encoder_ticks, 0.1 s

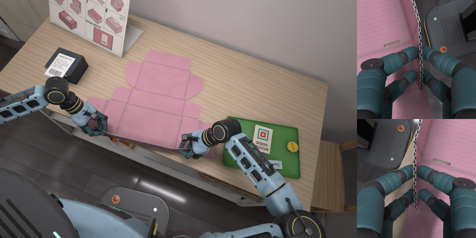R joints 91 73 -102 118 113 -70 21, 373 -198 56, -16 45 -88, 95 30 -2, 0, tips 19 -7 131, 19 8 129, -19 10 131, -19 -6 131. L joints 52 61 -58 121 97 -80 38, 368 133 57, -14 -46 -88, -96 27 1, 0, tips 19 10 130, 19 -4 129, -19 -6 131, -19 10 131. Torso joints 615. Base. Camera 154 -176 862, 38 4 -92, 24 -97 6
3089,2876,893,3386,3332,1251,2284,0,19,-7,131,19,8,129,-19,10,131,-19,-6,131,2643,2739,1387,3426,3149,1139,2482,0,19,10,130,19,-4,129,-19,-6,131,-19,10,131,615,0,0,2048

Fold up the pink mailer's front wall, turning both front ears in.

3113,2806,887,3386,3252,1202,2294,0,18,-3,130,19,6,129,-19,1,127,-19,2,127,2702,2658,1345,3404,3074,1041,2468,1,19,6,129,19,-2,130,-19,2,127,-19,2,128,616,0,0,2048
